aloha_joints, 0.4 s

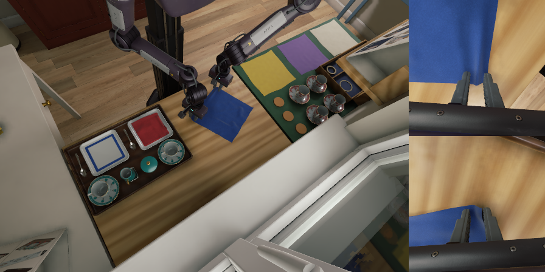R joints -19 4 -22 104 31 -84 64, 326 -143 23, 0 0 -100, -96 -29 0, 20. L joints 69 18 -126 104 -52 -29 100, 263 65 23, 0 0 -100, -96 -29 0, 20. Torso joints 856. Base. Camera 630 -444 886, -21 30 -93, 62 78 12
[1.204, 0.307, -2.205, 1.816, -0.908, -0.509, 1.740, 0.18, -0.333, 0.074, -0.382, 1.814, 0.545, -1.459, 1.123, 0.18, 0.856, 0.000, 0.000, 0.000]

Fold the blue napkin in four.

[1.231, 0.300, -2.209, 1.857, -0.929, -0.516, 1.786, 0.24, -0.341, 0.101, -0.401, 1.857, 0.559, -1.489, 1.134, 0.24, 0.855, 0.000, 0.000, 0.000]
